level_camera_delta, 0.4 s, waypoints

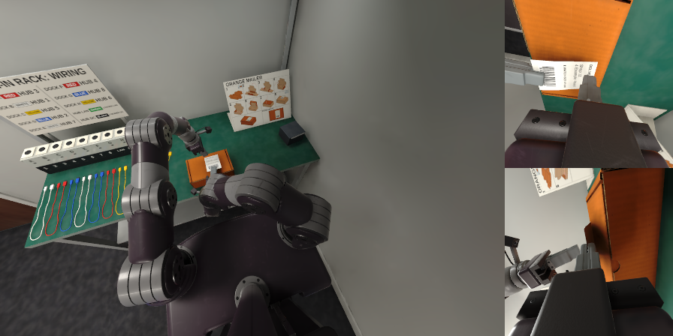R -198 756 430, -12 17 98, 5 99 -16, 0. L -251 730 510, 19 98 7, -34 -1 94, 0. Base. Camera 1658, 0 86 50, 100 0 0

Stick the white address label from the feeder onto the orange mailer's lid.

R500512499500500500499 L524533508500500500501 B500500500
